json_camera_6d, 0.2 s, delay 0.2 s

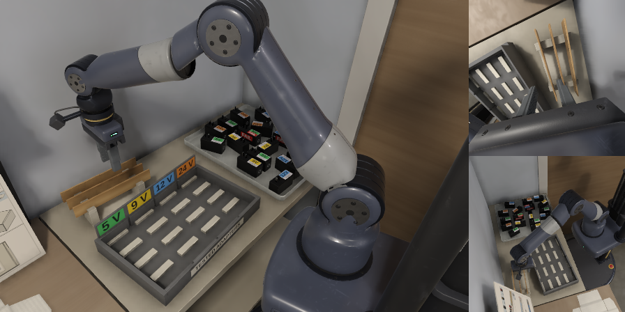R -300 12 847, -2 79 62, -71 -45 55, 40. Base. Camera 705, 3 -79 -62
{"arm": {"position": [-0.300, 0.012, 0.847], "rotation": [-0.709, 0.424, -0.563, -0.705, -0.446, 0.552], "gripper": 0.040}, "base": [0.000, 0.000, 0.000]}

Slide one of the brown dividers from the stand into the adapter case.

{"arm": {"position": [-0.301, 0.019, 0.853], "rotation": [-0.710, 0.420, -0.565, -0.704, -0.449, 0.550], "gripper": 0.040}, "base": [0.000, 0.000, 0.000]}
